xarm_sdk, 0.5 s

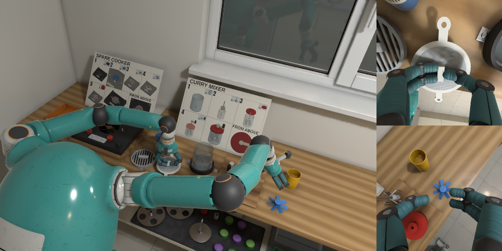R 431 -663 148, 32 -41 -86, -79 -61 0, 35, tips 0 -26 129, 12 26 131, -12 26 131. L 433 -198 25, 2 -2 -100, 20 -98 3, 6, tips 0 14 129, 12 -9 130, -12 -9 130. Base. Camera -462 -585 1043, 74 25 -63, 36 -93 6
right.set_servo_cartesian([431.0, -663.2, 148.2, -179.9, -30.9, -52.3])
right.set_gripper_position(234)
right.move_thumb(0.0, -26.2, 129.2)
right.move_index(11.5, 25.5, 130.9)
right.move_middle(-11.5, 25.5, 130.9)
left.set_servo_cartesian([433.3, -198.5, 24.9, 178.4, -1.0, 11.7])
left.set_gripper_position(43)
left.move_thumb(0.0, 14.4, 128.7)
left.move_index(11.5, -9.0, 130.3)
left.move_middle(-11.5, -9.1, 130.0)
base.move(0.0, 0.0, 0.0)

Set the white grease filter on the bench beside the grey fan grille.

right.set_servo_cartesian([430.9, -663.0, 148.4, -179.8, -30.9, -52.3])
right.set_gripper_position(235)
right.move_thumb(0.0, -26.3, 129.1)
right.move_index(11.5, 25.8, 131.0)
right.move_middle(-11.5, 25.8, 131.0)
left.set_servo_cartesian([433.2, -198.7, -4.0, 180.0, -0.2, 13.3])
left.set_gripper_position(0)
left.move_thumb(0.0, 0.5, 120.3)
left.move_index(11.5, 3.7, 122.8)
left.move_middle(-11.5, 2.6, 123.6)
base.move(0.0, 0.1, 0.0)
